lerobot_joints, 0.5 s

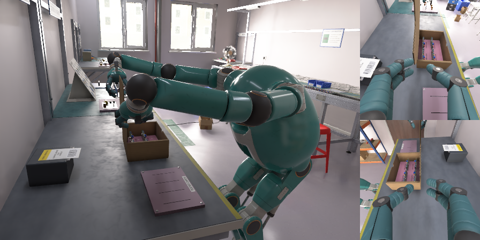R joints 107 61 -52 47 132 -91 16, 657 -200 194, 0 82 -57, 100 0 1, 26, tips 0 -22 145, 12 21 146, -12 21 146. L joints 110 62 -61 48 -42 90 -165, 653 196 186, -2 -80 -59, -100 2 1, 26, tips 0 22 146, 12 -21 147, -12 -21 147. Torso joints 364. Base. Camera 758 954 440, -31 -90 -31, -95 32 4
{"right_j1.pos": 106.7, "right_j2.pos": 61.2, "right_j3.pos": -52.1, "right_j4.pos": 46.9, "right_j5.pos": 132.5, "right_j6.pos": -91.3, "right_j7.pos": 16.2, "right_grip.pos": 20, "right_thumb_x.pos": 0.0, "right_thumb_y.pos": -21.7, "right_thumb_z.pos": 145.4, "right_index_x.pos": 11.5, "right_index_y.pos": 21.0, "right_index_z.pos": 146.3, "right_middle_x.pos": -11.5, "right_middle_y.pos": 21.0, "right_middle_z.pos": 146.3, "left_j1.pos": 109.6, "left_j2.pos": 62.4, "left_j3.pos": -60.9, "left_j4.pos": 48.0, "left_j5.pos": -42.2, "left_j6.pos": 89.6, "left_j7.pos": -165.2, "left_grip.pos": 21, "left_thumb_x.pos": 0.0, "left_thumb_y.pos": 22.2, "left_thumb_z.pos": 145.7, "left_index_x.pos": 11.5, "left_index_y.pos": -20.8, "left_index_z.pos": 146.7, "left_middle_x.pos": -11.5, "left_middle_y.pos": -20.9, "left_middle_z.pos": 147.0, "t1.pos": 363.8, "forward.pos": 0.0, "left.pos": 0.0, "turn_left.pos": 0.0}

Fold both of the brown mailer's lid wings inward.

{"right_j1.pos": 106.7, "right_j2.pos": 61.2, "right_j3.pos": -52.1, "right_j4.pos": 46.8, "right_j5.pos": 132.5, "right_j6.pos": -91.4, "right_j7.pos": 16.1, "right_grip.pos": 21, "right_thumb_x.pos": 0.0, "right_thumb_y.pos": -21.6, "right_thumb_z.pos": 145.5, "right_index_x.pos": 11.5, "right_index_y.pos": 21.4, "right_index_z.pos": 146.4, "right_middle_x.pos": -11.5, "right_middle_y.pos": 21.4, "right_middle_z.pos": 146.4, "left_j1.pos": 109.6, "left_j2.pos": 60.3, "left_j3.pos": -60.6, "left_j4.pos": 44.3, "left_j5.pos": -42.2, "left_j6.pos": 90.3, "left_j7.pos": -167.0, "left_grip.pos": 21, "left_thumb_x.pos": 0.0, "left_thumb_y.pos": 22.3, "left_thumb_z.pos": 145.7, "left_index_x.pos": 11.5, "left_index_y.pos": -20.9, "left_index_z.pos": 146.7, "left_middle_x.pos": -11.5, "left_middle_y.pos": -21.0, "left_middle_z.pos": 147.0, "t1.pos": 363.8, "forward.pos": 0.2, "left.pos": -0.1, "turn_left.pos": 0.0}
